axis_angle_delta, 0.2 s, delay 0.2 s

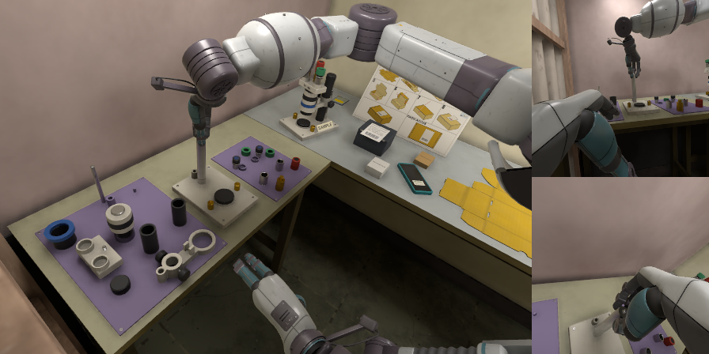R 769 -199 183, 1 2 -100, 49 -87 -1, 15, tips 19 39 153, 34 74 154, 9 74 153. L 458 18 31, 32 -60 -73, -89 9 -46, 119, tips 21 14 152, 30 -130 154, 6 -130 154. Base. Camera 403 366 636, 22 -72 -65, -91 -39 13

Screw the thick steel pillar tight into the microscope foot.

right position: 0.1 0.0 0.0; rotation: -0.05 0.04 -1.00 13.7; gripper: 0.0; thumb: 0.6 1.7 -0.4; index: -0.1 -0.7 -0.2; middle: 0.0 -0.4 -0.1
left position: 0.0 0.0 -0.1; rotation: -0.38 0.32 -0.86 0.1; thumb: 0.0 0.0 0.0; index: 0.0 0.0 0.0; middle: 0.0 0.0 0.0
base: 0.0 0.0 0.0
